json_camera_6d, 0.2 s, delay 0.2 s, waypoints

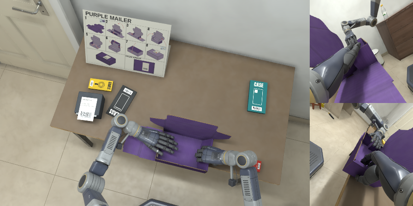R 231 269 1448, -12 28 95, -96 -27 -4, 32, tips 15 24 124, 21 70 125, 4 71 125, -12 72 121, -28 68 109. L 18 221 1494, 45 55 70, -81 -7 58, 29, tips 52 -105 74, 26 -143 97, 5 -153 102, -18 -145 98, -40 -124 84. Base. Camera 2279, -1 -32 -95
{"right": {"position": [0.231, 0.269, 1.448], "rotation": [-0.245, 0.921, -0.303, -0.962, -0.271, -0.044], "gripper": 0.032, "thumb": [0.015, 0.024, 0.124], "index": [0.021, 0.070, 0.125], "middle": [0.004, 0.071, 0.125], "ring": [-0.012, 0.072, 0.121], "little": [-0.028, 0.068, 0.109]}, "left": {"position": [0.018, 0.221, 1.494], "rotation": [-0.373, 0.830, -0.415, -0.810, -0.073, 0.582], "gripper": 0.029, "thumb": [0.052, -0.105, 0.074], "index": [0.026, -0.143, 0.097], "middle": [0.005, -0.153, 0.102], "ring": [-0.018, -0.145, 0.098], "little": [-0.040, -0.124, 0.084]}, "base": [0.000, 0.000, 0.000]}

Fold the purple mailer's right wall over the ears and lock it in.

{"right": {"position": [0.236, 0.269, 1.449], "rotation": [-0.245, 0.919, -0.308, -0.964, -0.266, -0.026], "gripper": 0.000, "thumb": [0.019, 0.061, 0.109], "index": [0.021, 0.050, 0.119], "middle": [0.004, 0.060, 0.122], "ring": [-0.012, 0.068, 0.120], "little": [-0.028, 0.068, 0.109]}, "left": {"position": [0.018, 0.223, 1.499], "rotation": [-0.376, 0.827, -0.419, -0.816, -0.080, 0.573], "gripper": 0.029, "thumb": [0.051, -0.105, 0.075], "index": [0.026, -0.143, 0.097], "middle": [0.005, -0.153, 0.102], "ring": [-0.018, -0.144, 0.098], "little": [-0.039, -0.122, 0.087]}, "base": [0.000, 0.000, 0.000]}
